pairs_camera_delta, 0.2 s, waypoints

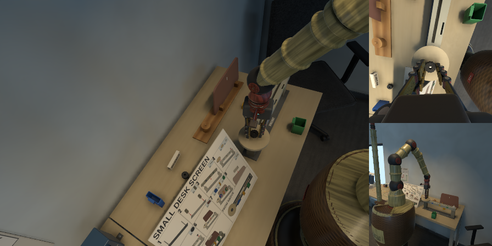R 271 35 867, 18 58 80, 93 16 -32, 30. Base. Camera 929, -18 -57 -80

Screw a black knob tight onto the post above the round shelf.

position x=-1 y=+1 z=+1 rotation rx=+5.2 ry=+16.9 rz=+23.6 grip=-9 | base forward=+0 left=+0 turn_left=+0.0
